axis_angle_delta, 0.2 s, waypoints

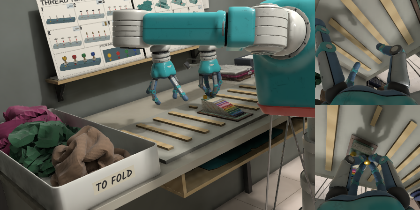R 432 -85 83, 0 0 -100, -54 -84 0, 12, tips 0 -13 123, 12 0 124, 0 12 124, -13 0 124. L 462 148 125, 0 -1 -100, -21 -98 1, 57, tips 0 35 124, 97 0 108, 0 -36 123, -95 0 110. Base. Camera -318 1101 456, 63 -73 -27, -77 -62 -13

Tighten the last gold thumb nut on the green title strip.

right position: 0.0 0.0 -0.1; rotation: 0.00 0.00 -1.00 20.5; gripper: 0.0; thumb: 0.0 0.9 -0.5; index: -1.4 0.0 -0.8; middle: 0.0 -1.5 -0.9; ring: 1.5 0.0 -0.9
left position: 0.0 0.0 0.0; gripper: 5.8; thumb: 0.0 0.1 -0.1; index: 0.0 0.0 0.0; middle: 0.0 -0.1 0.0; ring: -0.1 0.0 -0.1
base: 0.0 0.0 0.0
